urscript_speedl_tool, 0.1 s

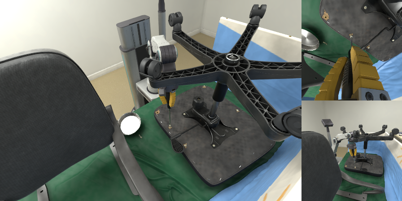R 42 543 473, 2 99 -14, 99 -4 -10, 16. Camera 1549, -6 74 67, 100 9 0

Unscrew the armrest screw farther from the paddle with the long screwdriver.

speedl(in_tool([0.000, 0.000, 0.000, 0.00, 0.00, 0.00]), a=5)
rq_move(244)
